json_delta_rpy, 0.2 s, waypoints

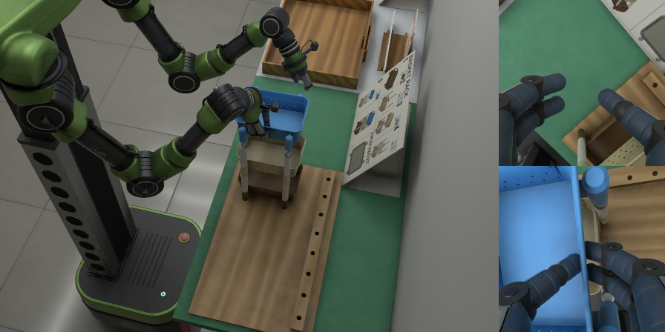R 530 43 1226, 34 14 -93, 0 -99 -15, 0, tips 0 -7 144, 12 7 146, -12 7 146. L 581 315 1150, 22 20 -95, 68 -74 0, 29, tips 0 24 146, 12 -22 146, -12 -23 146. Base. Camera 762 -953 2483, -16 56 -81, 97 26 -1

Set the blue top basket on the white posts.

{"right": {"position": {"x": 1.7, "y": 0.5, "z": -23.7}, "rotation": {"roll": 0.4, "pitch": 0.0, "yaw": 0.1}, "thumb": {"thumb_x": 0.0, "thumb_y": 24.8, "thumb_z": -15.0}, "index": {"index_x": 0.0, "index_y": -19.3, "index_z": -10.4}, "middle": {"middle_x": 0.0, "middle_y": -20.7, "middle_z": -10.4}}, "left": {"position": {"x": -0.2, "y": 0.5, "z": 0.0}, "rotation": {"roll": -0.3, "pitch": 0.1, "yaw": -0.4}, "thumb": {"thumb_x": 0.0, "thumb_y": -1.7, "thumb_z": -0.8}, "index": {"index_x": 0.0, "index_y": -0.9, "index_z": -0.1}, "middle": {"middle_x": 0.0, "middle_y": 0.2, "middle_z": 0.0}}, "base": {"forward": -0.1, "left": 0.7, "turn_left": 0.0}}
